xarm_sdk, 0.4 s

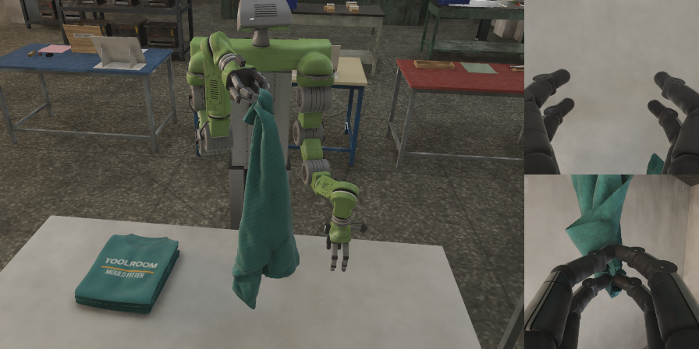R 555 0 753, 81 50 -32, -52 85 0, 0, tips 18 -1 147, 18 7 148, -18 8 147, -18 -7 147. L 470 269 160, 0 0 -100, 100 0 0, 90, tips 18 53 147, 18 -53 147, -18 -53 147, -18 53 147. Base. Camera 1604 5 1160, -86 0 -51, 0 100 1
right.set_servo_cartesian([554.6, -0.1, 753.3, 179.4, 71.6, -149.0])
right.set_gripper_position(0)
right.move_thumb(18.4, -1.1, 146.5)
right.move_index(18.4, 7.4, 147.8)
right.move_middle(-18.4, 7.7, 147.2)
right.move_ring(-18.4, -7.5, 146.9)
left.set_servo_cartesian([470.4, 268.7, 160.4, -179.8, 0.2, 90.0])
left.set_gripper_position(605)
left.move_thumb(18.4, 53.2, 147.0)
left.move_index(18.4, -52.6, 146.8)
left.move_middle(-18.4, -52.6, 146.8)
left.move_ring(-18.4, 52.6, 146.8)
base.move(0.0, 0.0, 0.0)

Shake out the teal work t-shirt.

right.set_servo_cartesian([559.1, -0.5, 839.4, 178.7, 76.0, -147.2])
right.move_thumb(18.4, 33.4, 119.4)
right.move_index(18.4, -41.5, 105.1)
right.move_middle(-18.4, -39.8, 105.7)
right.move_ring(-18.4, 40.8, 105.8)
left.set_servo_cartesian([470.4, 268.8, 160.4, -179.8, 0.3, 90.0])
left.set_gripper_position(608)
left.move_thumb(18.4, 53.9, 147.2)
left.move_index(18.4, -53.4, 146.9)
left.move_middle(-18.4, -53.4, 146.9)
left.move_ring(-18.4, 53.4, 146.9)
